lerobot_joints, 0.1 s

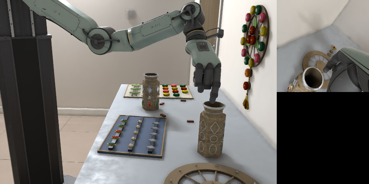R joints -40 52 60 -33 -94 58, 715 400 200, 0 1 -100, 90 -44 0, 57, tips 20 4 149, 20 107 150, 8 52 89, -13 48 80. Torso joints 644. Camera 1261 -188 431, -82 50 -29, 52 85 1
{"j1.pos": -40.1, "j2.pos": 51.7, "j3.pos": 60.3, "j4.pos": -33.0, "j5.pos": -93.8, "j6.pos": 58.4, "grip.pos": 49, "thumb_x.pos": 19.6, "thumb_y.pos": 4.2, "thumb_z.pos": 148.7, "index_x.pos": 19.9, "index_y.pos": 107.3, "index_z.pos": 149.6, "middle_x.pos": 7.5, "middle_y.pos": 52.4, "middle_z.pos": 89.3, "ring_x.pos": -13.5, "ring_y.pos": 48.4, "ring_z.pos": 79.8, "t1.pos": 644.0}

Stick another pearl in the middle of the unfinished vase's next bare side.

{"j1.pos": -40.0, "j2.pos": 45.9, "j3.pos": 71.9, "j4.pos": -30.8, "j5.pos": -95.4, "j6.pos": 49.9, "grip.pos": 38, "thumb_x.pos": 19.6, "thumb_y.pos": 13.2, "thumb_z.pos": 144.7, "index_x.pos": 19.9, "index_y.pos": 97.3, "index_z.pos": 142.6, "middle_x.pos": 7.5, "middle_y.pos": 52.4, "middle_z.pos": 89.2, "ring_x.pos": -13.5, "ring_y.pos": 48.4, "ring_z.pos": 79.7, "t1.pos": 644.0}
